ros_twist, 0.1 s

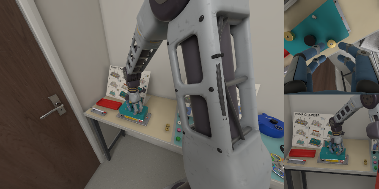R 760 63 115, 0 0 -100, -94 -33 0, 32, tips 19 -24 147, 18 24 147, -18 23 146, -18 -24 146. Base. Head -18 33. Camera 297 162 541, 80 -26 -54, -31 -95 0

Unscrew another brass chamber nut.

twist: {linear: {x: -0.005, y: -0.006, z: -0.053}, angular: {x: -0.06, y: -0.01, z: -0.06}}
gripper: {position: 0.023}
thumb: {thumb_x: 0.000, thumb_y: 0.020, thumb_z: 0.000}
index: {index_x: 0.000, index_y: -0.030, index_z: 0.000}
middle: {middle_x: 0.000, middle_y: -0.020, middle_z: 0.000}
ring: {ring_x: 0.000, ring_y: 0.020, ring_z: 0.000}
cmd_vel: {linear: {x: 0.000, y: 0.000}, angular: {z: 0.00}}
head: {pan: 0.00, tilt: 0.00}
